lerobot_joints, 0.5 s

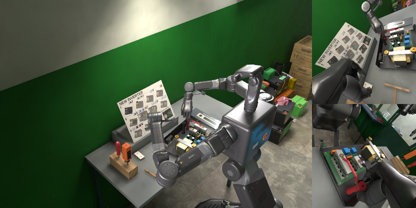R joints 81 29 -92 71 122 -79 -90, 463 -100 111, 0 1 -100, -59 81 0, 17, tips 15 24 124, 15 70 125, 6 43 72, -10 40 65, -22 40 57. L joints 43 82 -26 123 99 -70 -7, 367 303 273, 0 0 -100, -71 71 0, 19, tips 15 -23 124, 15 -71 125, 6 -43 74, -10 -40 66, -22 -39 59. Torso joints 363. Base. Camera -531 1197 1375, 58 -57 -57, -70 -71 -1
{"right_j1.pos": 80.7, "right_j2.pos": 29.3, "right_j3.pos": -91.8, "right_j4.pos": 71.5, "right_j5.pos": 121.9, "right_j6.pos": -78.8, "right_j7.pos": -90.2, "right_grip.pos": 18, "right_thumb_x.pos": 14.6, "right_thumb_y.pos": 24.2, "right_thumb_z.pos": 124.3, "right_index_x.pos": 15.0, "right_index_y.pos": 70.0, "right_index_z.pos": 125.5, "right_middle_x.pos": 6.3, "right_middle_y.pos": 42.7, "right_middle_z.pos": 72.4, "right_ring_x.pos": -9.8, "right_ring_y.pos": 40.4, "right_ring_z.pos": 65.1, "right_little_x.pos": -21.7, "right_little_y.pos": 39.6, "right_little_z.pos": 56.8, "left_j1.pos": 43.3, "left_j2.pos": 82.3, "left_j3.pos": -26.5, "left_j4.pos": 122.6, "left_j5.pos": 98.9, "left_j6.pos": -70.2, "left_j7.pos": -7.5, "left_grip.pos": 20, "left_thumb_x.pos": 15.4, "left_thumb_y.pos": -23.2, "left_thumb_z.pos": 124.2, "left_index_x.pos": 14.9, "left_index_y.pos": -70.9, "left_index_z.pos": 125.4, "left_middle_x.pos": 6.0, "left_middle_y.pos": -43.2, "left_middle_z.pos": 73.7, "left_ring_x.pos": -9.7, "left_ring_y.pos": -40.4, "left_ring_z.pos": 65.7, "left_little_x.pos": -21.6, "left_little_y.pos": -38.8, "left_little_z.pos": 59.1, "t1.pos": 362.9, "forward.pos": 0.0, "left.pos": 0.0, "turn_left.pos": 0.0}

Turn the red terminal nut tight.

{"right_j1.pos": 83.1, "right_j2.pos": 17.8, "right_j3.pos": -96.2, "right_j4.pos": 58.2, "right_j5.pos": 120.8, "right_j6.pos": -97.5, "right_j7.pos": -119.3, "right_grip.pos": 18, "right_thumb_x.pos": 13.8, "right_thumb_y.pos": 23.8, "right_thumb_z.pos": 124.3, "right_index_x.pos": 15.0, "right_index_y.pos": 69.2, "right_index_z.pos": 125.4, "right_middle_x.pos": 6.3, "right_middle_y.pos": 43.8, "right_middle_z.pos": 74.1, "right_ring_x.pos": -9.9, "right_ring_y.pos": 40.4, "right_ring_z.pos": 65.2, "right_little_x.pos": -21.3, "right_little_y.pos": 39.6, "right_little_z.pos": 59.7, "left_j1.pos": 43.2, "left_j2.pos": 82.3, "left_j3.pos": -26.6, "left_j4.pos": 122.7, "left_j5.pos": 98.7, "left_j6.pos": -70.0, "left_j7.pos": -7.3, "left_grip.pos": 20, "left_thumb_x.pos": 15.8, "left_thumb_y.pos": -22.7, "left_thumb_z.pos": 124.2, "left_index_x.pos": 14.8, "left_index_y.pos": -70.7, "left_index_z.pos": 125.4, "left_middle_x.pos": 5.8, "left_middle_y.pos": -43.7, "left_middle_z.pos": 73.5, "left_ring_x.pos": -9.8, "left_ring_y.pos": -40.4, "left_ring_z.pos": 65.8, "left_little_x.pos": -21.3, "left_little_y.pos": -39.3, "left_little_z.pos": 59.8, "t1.pos": 364.1, "forward.pos": 0.1, "left.pos": 0.1, "turn_left.pos": 0.0}
